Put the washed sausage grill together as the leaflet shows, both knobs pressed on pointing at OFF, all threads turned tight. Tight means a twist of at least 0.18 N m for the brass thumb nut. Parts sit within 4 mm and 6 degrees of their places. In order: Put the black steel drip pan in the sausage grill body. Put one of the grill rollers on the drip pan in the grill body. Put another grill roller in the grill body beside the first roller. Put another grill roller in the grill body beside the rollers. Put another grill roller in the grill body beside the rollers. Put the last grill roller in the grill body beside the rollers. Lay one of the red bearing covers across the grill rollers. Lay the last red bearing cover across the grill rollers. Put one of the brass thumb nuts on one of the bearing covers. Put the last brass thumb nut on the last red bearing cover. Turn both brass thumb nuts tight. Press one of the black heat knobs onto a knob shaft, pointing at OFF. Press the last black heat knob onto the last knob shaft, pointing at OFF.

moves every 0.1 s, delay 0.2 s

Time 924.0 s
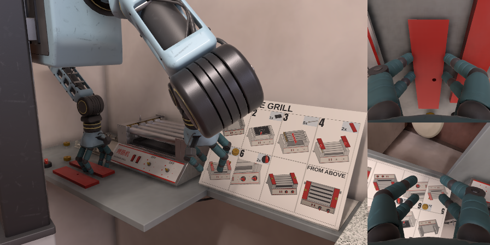C514 R517575447527589537408513536036t519474631i519526631m481526631r481474631e512514351 L421605518500600500437500422046t518530630i519468631m481469631r481531631e375496544

L511450510505523508500
L515441516506530512500
L520434522506535514500
L522433528506538515500
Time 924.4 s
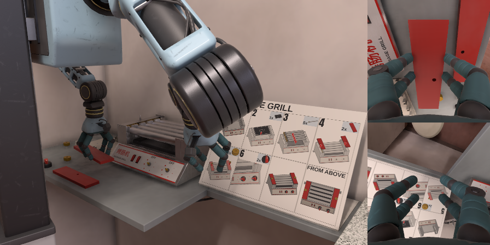C514 R517574447527589537408513536036t519474631i519526631m481526631r481474631e512514352 L423591520495600504425499434046t518530630i519468631m481469631r481531631e373489546

L525436532503540513500
L527442536500541510500
L529452540496541505500
L530463543492541499500
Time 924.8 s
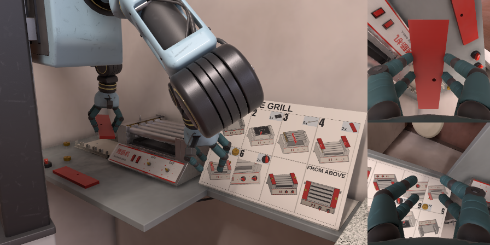C514 R517575447527589537408513536036t519474631i519526631m481526631r481474631e512514352 L430570530484598514405489471046t518530630i519468631m481469631r481531631e374483548

L531478546490541495500
L533490546488540493500
L534503545489539493500
L534513541490537494500
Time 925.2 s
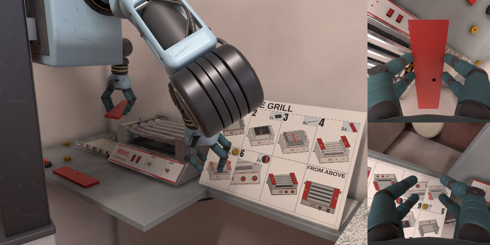C514 R517575447527589537408513536036t519474631i519526631m481526631r481474631e512514351 L440559545491599510402489519046t518530630i519468631m481469631r481531631e374478548

L527518532493531496500
L518519520496524497500e515514505
L508513509
L502507503500507499500
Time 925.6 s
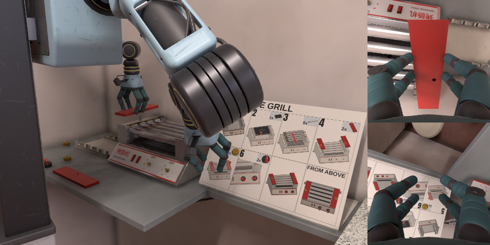C514 R517575447527589537408513536036t519474631i519526631m481526631r481474631e512514351 L450563558499600501417499556046t518530630i519468631m481469631r481531631e378482550

L500502499
hold
L500500499501500500500
hold
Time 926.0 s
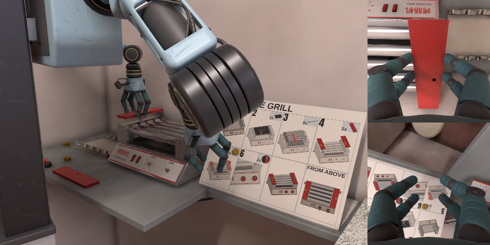C514 R517574447527589537408513536036t519474631i519526631m481526631r481474631e512514351 L451566560500600500423500563046t518530630i519468631m481469631r481531631e380483551

hold
hold
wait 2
L499498498
hold
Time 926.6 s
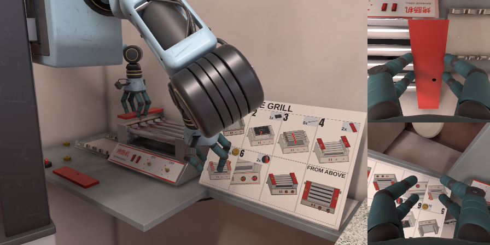C514 R517575447527589537408513536036t519474631i519526631m481526631r481474631e512514351 L451566560500600500423500563046t518530630i519468631m481469631r481531631e380484551

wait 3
L500501499500501500500
L500502499
L500504499500501499500
L500504499
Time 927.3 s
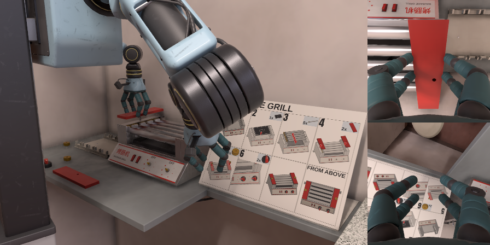C514 R517575447527589537408513536036t519474631i519526631m481526631r481474631e512514351 L451566559500600500423500564046t518530630i519468631m481469631r481531631e380484551

L499505499
L499505499
L499505499
L500499499
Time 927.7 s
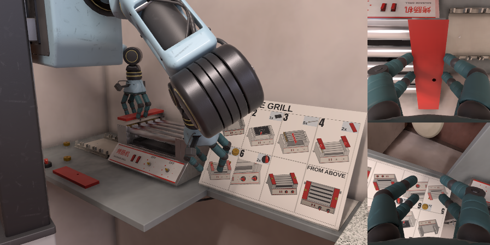C514 R517575447527589537408513536036t519474631i519526631m481526631r481474631e512514351 L451568560501600500423501564046t518530630i519468631m481469631r481531631e380484551

hold
hold
hold
L499499499
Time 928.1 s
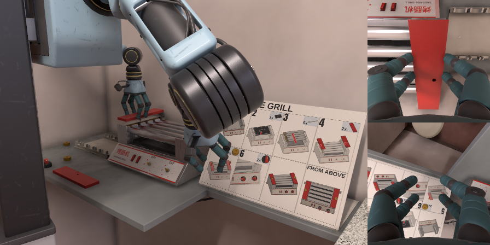C514 R517575447527589537408513536036t519474631i519526631m481526631r481474631e512514351 L452567559501600501423500564046t518530630i519468631m481469631r481531631e380484551

hold
hold
L499501499
L499503499
L499505499
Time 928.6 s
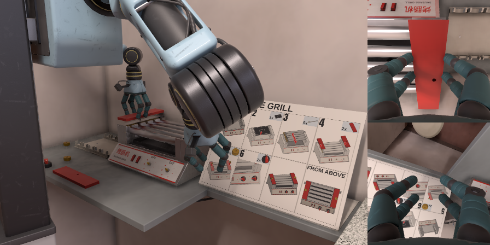C514 R517575447527589537408513536036t519474631i519526631m481526631r481474631e512514351 L452567560501600500423501564046t518530630i519468631m481469631r481531631e380484551

L499506498
L499506498
L499506498
L499506498
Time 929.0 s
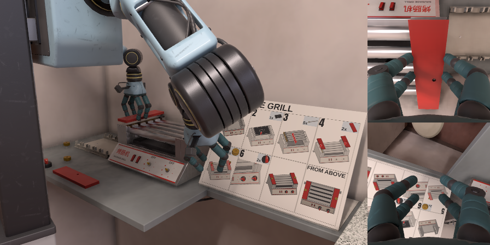C514 R517575447527589537408513536036t519474631i519526631m481526631r481474631e512514351 L452569560501600500423501564046t518530630i519468631m481469631r481531631e381485551

L499506498
L499506498
L499506498
hold
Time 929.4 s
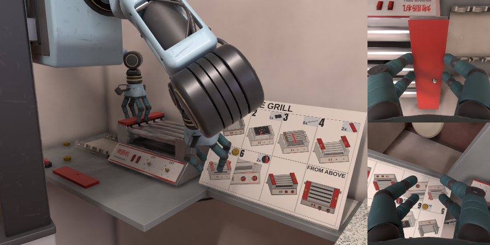C514 R517575447527589537408513536036t519474631i519526631m481526631r481474631e512514351 L452571560501600500423501564046t518530630i519468631m481469631r481531631e381486551

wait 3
Lt500489498i500517496m500517496r500484496
Lt500499500i500502500m500502500r500498500
Lt500502500i500498500m500498500r500502500
Lt500504500i500496500m500496500r500504500
Lt500504500i500496500m500496500r500504500
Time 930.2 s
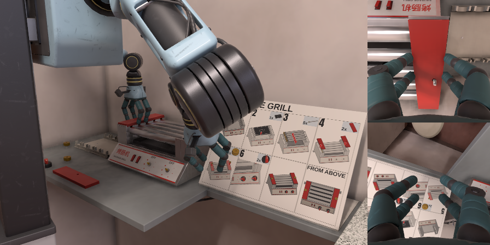C514 R517575447527589537408513536036t519474631i519526631m481526631r481474631e512514351 L452573560501600500423501564048t518531630i519467631m481467631r481532631e381486551

L499500499
hold
Lt500501500
L500494499r500501500
L499482499
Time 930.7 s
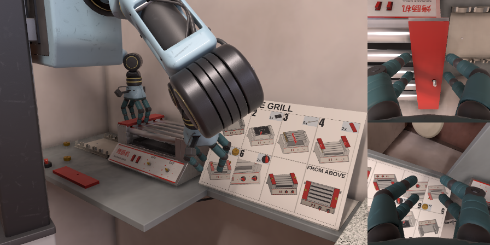C514 R517575447527589537408513536036t519474631i519526631m481526631r481474631e512514351 L451573559501600500423501564056t518536630i519463631m481464631r481536631e382487551

L498471497498497500500t500501501
L494465492494491501500
L488466483487484502500
L480470472478479505500
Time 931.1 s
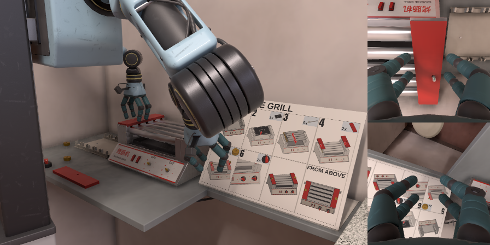C514 R517575447527589537408513536036t519474631i519526631m481526631r481474631e512514351 L451568559501600500423501564057t518536631i519463631m481463631r481536631e380484551

L473475462472475508500
L469482455469473513500
L468488451471471518500
L468494450477470524500
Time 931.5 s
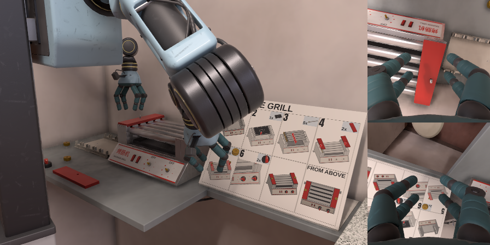C514 R517575447527589537408513536036t519474631i519526631m481526631r481474631e512514351 L446558551499598480411508545057t518537631i519463631m481463631r481536631e376478549

L468502450486469528500
L468512449497468529500
L467523448508467526500
L466533447518466520500
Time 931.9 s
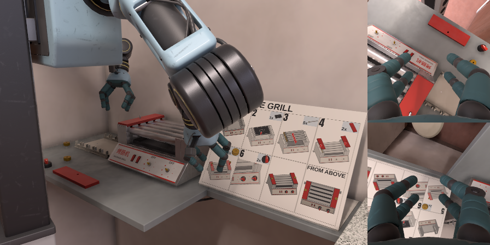C514 R517575447527589537408513536036t519474631i519526631m481526631r481474631e512514351 L436556535490588453401495512057t518537631i519463631m481463631r481536631e373476548

L464541448525466513500
L464547448529467506500
L466550450530468500500
L470552452530469494500
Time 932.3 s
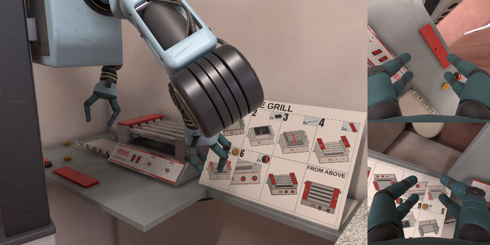C514 R517575447527589537408513536036t519474631i519526631m481526631r481474631e512514351 L425566518484591461409471471057t518537631i519463631m481463631r481536631e371474547

L476548459526472491500
L483540469520476491500
L490529481513483493500
L495517490507490496500
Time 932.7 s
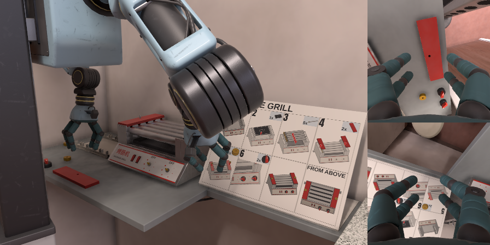C514 R517575447527589537408513536036t519474631i519526631m481526631r481474631e512514351 L415584503493599489426488434057t518537631i519463631m481463631r481536631e371483546

hold
hold
hold
hold
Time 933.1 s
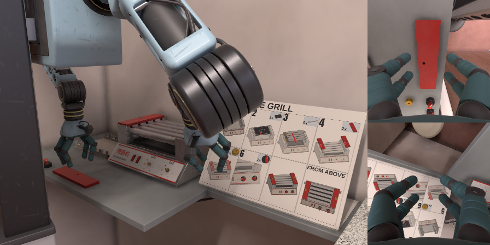C514 R517574447527589537408513536036t519474631i519526631m481526631r481474631e512514351 L412591498499600500436500423057t518537631i519463631m481463631r481536631e371492544

hold
L500500500
L500500501
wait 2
L500500500
hold
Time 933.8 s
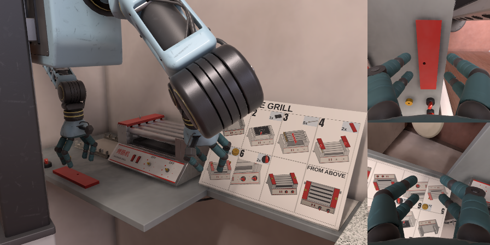C514 R517575447527589537408513536036t519474631i519526631m481526631r481474631e512514351 L413591498499600500436500423057t518537631i519463631m481463631r481536631e371492544

hold
L500512499
L500524499
L499533499e509522497
L499534500
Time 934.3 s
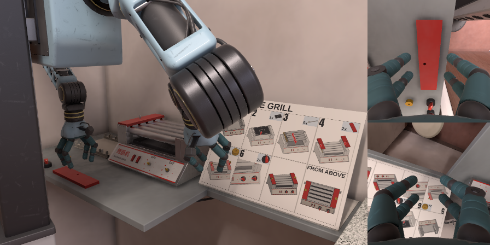C514 R517575447527589537408513536036t519474631i519526631m481526631r481474631e512514351 L413593498499600500436500423057t518537631i519463631m481463631r481536631e372492544

L500528500
L500521500
L500513499
L499508499
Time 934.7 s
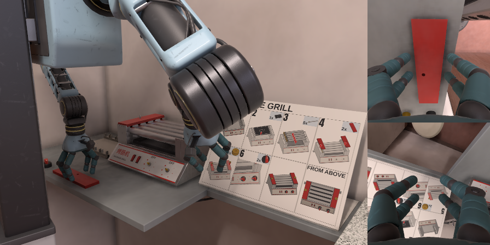C514 R517575447527589537408513536036t519474631i519526631m481526631r481474631e512515351 L413604498499600500436500423057t518537631i519463631m481463631r481536631e375500543

hold
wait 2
Lt500495500i500505500m500505500r500495500
hold
hold
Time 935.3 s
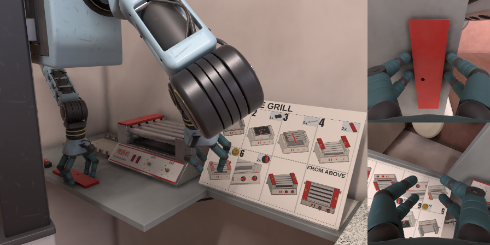C514 R517575447527589537408513536036t519474631i519526631m481526631r481474631e512515351 L413606498500600500436500423057t518537631i519463631m481463631r481536631e375502542

Lt500495500i500505500m500505500r500495500
Lt500495500i500505500m500505500r500500501
Lt500495500i500501500m500501500
Lt500499500r500499500
Lt500492498i500512498m500512498r500487497
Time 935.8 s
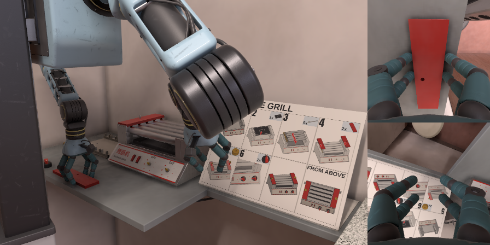C514 R517575447527589537408513536036t519474631i519526631m481526631r481474631e512515351 L413606498500600500436500423050t518533631i519466631m481467631r481532631e375502542

Lt500485496i500523494m500524494r500476493
Lt500479494i500532490m500532490r500469489
Lt500481495r500470490
L499501500
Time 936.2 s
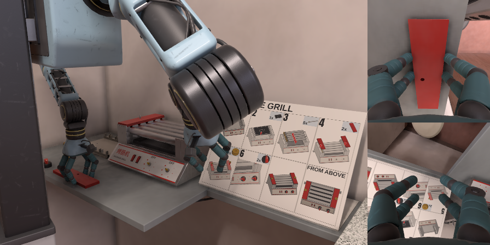C514 R517575447527589537408513536036t519474631i519526631m481526631r481474631e512515351 L413606498500600500436500423047t518531631i519467631m481468631r481531631e375502542

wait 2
L499490500
L501479500500502500500
L509468501501508501500
L520461501502515502500
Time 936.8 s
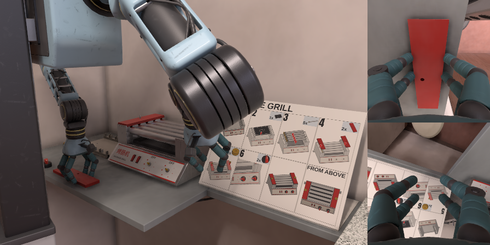C514 R517575447527589537408513536036t519474631i519526631m481526631r481474631e512515351 L413605498500600500436500423046t518530630i519468631m481468631r481530630e375501542

L537457503505522505500
L554454504506527506500
L566455505507529507500
L572457505507530507500e554531504
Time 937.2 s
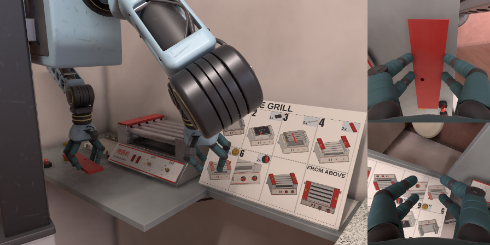C514 R517574447527589537408513536036t519474631i519526631m481526631r481474631e512515351 L420593500497600504424500435046t518530630i519468631m481468631r481530630e375498544

L576460505506530506500e563529503
L577463505505530504500e568523501
L578466505504530502500e568516499
L578468504503530501500e566508498
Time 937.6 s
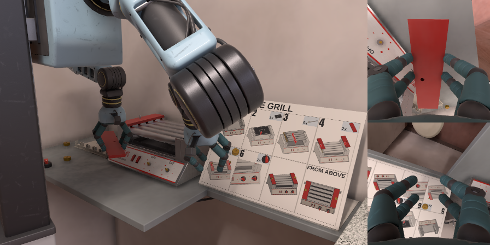C514 R517574447527589537408513536036t519474631i519526631m481526631r481474631e512514352 L444579503492599512407497464046t518530630i519468631m481468631r481530630e390507546

L579471505501531500500
L580475506498532500500
L580480509495534500500
L580484511492536501500
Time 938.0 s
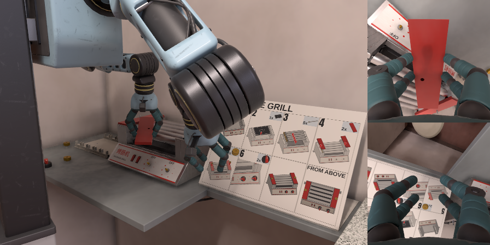C514 R517575447527589537408513536036t519474631i519526631m481526631r481474631e512515351 L470569505495598517400496499046t518530630i519468631m481468631r481530630e413511546

L577490513489537501500
L571496514488537501500
L555503512490532500500
L537507509493525499500
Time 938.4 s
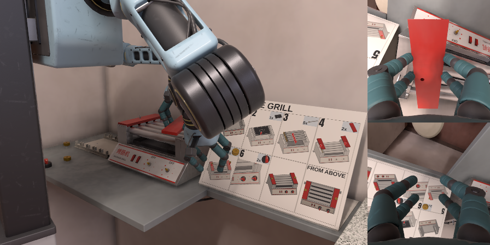C514 R517575447527589537408513536036t519474631i519526631m481526631r481474631e512514351 L497564510498600508408495539046t518530630i519468631m481468631r481530630e430507544

L518507505496515499500
L506505503
hold
hold
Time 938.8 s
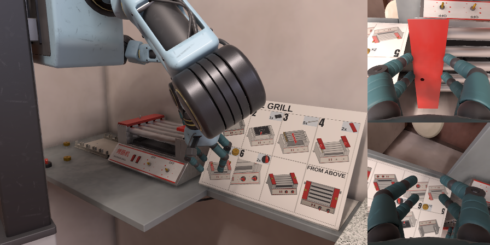C514 R518575447527589537408513536036t519474631i519526631m481526631r481474631e512514351 L510566512499600500422499563046t518530630i519468631m481468631r481530630e439505541

hold
L499500500
L499500500500500499500
L498501500
L497502500
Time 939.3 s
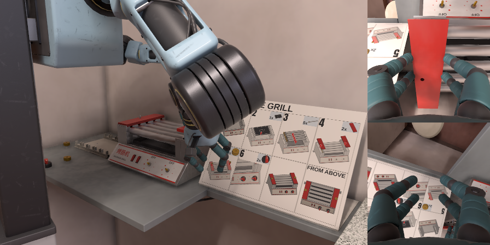C514 R517575447527589537408513536036t519474631i519526631m481526631r481474631e512514351 L510566513499600500423500563046t518530630i519468631m481468631r481530630e439505541

L497504500501500499500
L498506500
L499507500
L499506500
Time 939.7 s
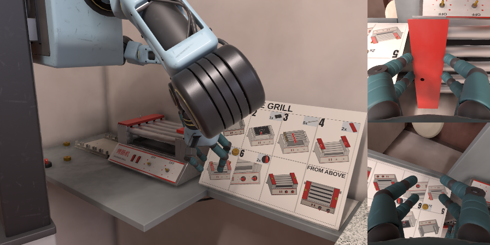C514 R517575447527589537408513536036t519474631i519526631m481526631r481474631e512514351 L509568513500600500423500563046t518530630i519468631m481468631r481530630e438506541

L499506500
L499506500
L499507500
L499507500
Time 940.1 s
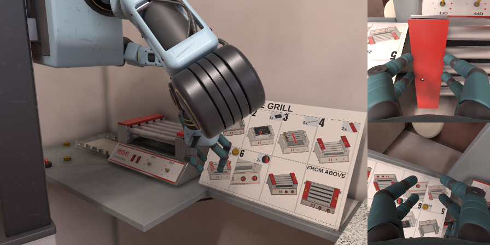C514 R518575447527589537408513536036t519474631i519526631m481526631r481474631e512514351 L509570513500600501423500563046t518530630i519468631m481468631r481530630e438507541

L498507500
L498505500
hold
hold
